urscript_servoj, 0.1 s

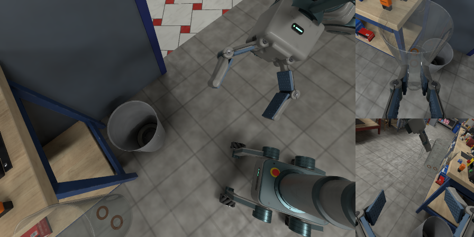R joints 42 41 -23 122 93 -63 132, 465 -77 622, 24 91 -34, 91 -9 40, 96. L joints 73 53 -61 122 45 -77 -125, 579 205 583, 75 -11 -65, -15 -99 -1, 20. Torso joints 301. Base. Camera 511 31 842, 18 -25 -95, -95 -30 -10
servoj([0.7361, 0.7224, -0.4045, 2.1258, 1.6298, -1.0983, 2.3089]) # right
rq_move(0) # right
servoj([1.2767, 0.9334, -1.0602, 2.1278, 0.7778, -1.3456, -2.1888]) # left
rq_move(201) # left
set_torso([0.301])
set_base([0.000, 0.000, 0.0000])

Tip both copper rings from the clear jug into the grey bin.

servoj([0.7376, 0.7208, -0.4062, 2.1225, 1.6297, -1.0994, 2.3076]) # right
servoj([1.2749, 0.9348, -1.0599, 2.1279, 0.7742, -1.3408, -2.1886]) # left
rq_move(253) # left
set_base([-0.011, -0.007, -0.0381])
